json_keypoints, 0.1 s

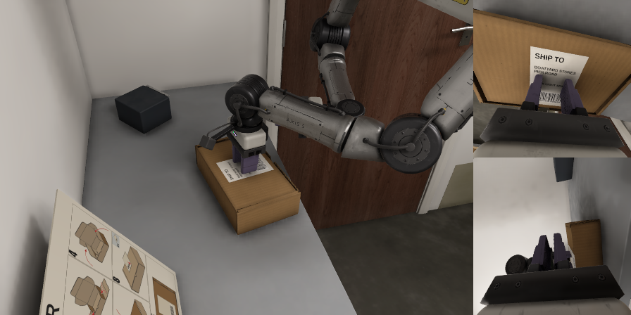R 348 -117 108, 92 -39 0, 0 0 -100, 10. L 484 -9 81, 4 1 -100, 8 -100 0, 34. Base. Camera 743 689 686, -25 -74 -62, -94 33 -1
{"right": {"points": [238.0, -70.2, 108.3, 348.4, -117.2, 123.5, 348.4, -117.2, 93.3]}, "left": {"points": [479.5, -9.9, 200.6, 486.4, -36.2, 80.6, 481.8, 17.6, 80.7]}, "base": [0.0, 0.0, 0.000]}

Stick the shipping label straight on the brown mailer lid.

{"right": {"points": [237.6, -69.9, 108.3, 348.0, -116.9, 123.4, 348.0, -116.9, 93.2]}, "left": {"points": [462.1, -11.0, 210.6, 469.2, -37.1, 90.6, 464.6, 16.7, 90.7]}, "base": [-0.1, 0.0, 0.000]}
